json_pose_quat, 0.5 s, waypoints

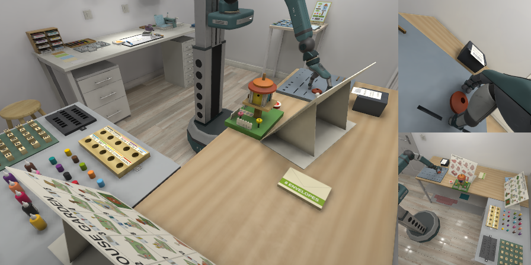R 716 -131 831, 2 -3 -100, 98 -18 2, 65, tips 15 6 124, 24 87 125, 6 87 125. Base. Camera 877 -1315 1357, -50 60 -62, 78 63 -2
{"arm": {"position": [0.716, -0.131, 0.831], "rotation": [0.018, 0.768, 0.640, -0.003], "gripper": 0.065, "thumb": [0.015, 0.006, 0.124], "index": [0.024, 0.087, 0.125], "middle": [0.006, 0.087, 0.125]}, "base": [0.000, 0.000, 0.000]}

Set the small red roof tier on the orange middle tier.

{"arm": {"position": [0.716, -0.131, 0.828], "rotation": [0.021, 0.770, 0.638, -0.003], "gripper": 0.043, "thumb": [0.015, 0.012, 0.124], "index": [0.024, 0.078, 0.125], "middle": [0.006, 0.078, 0.125]}}
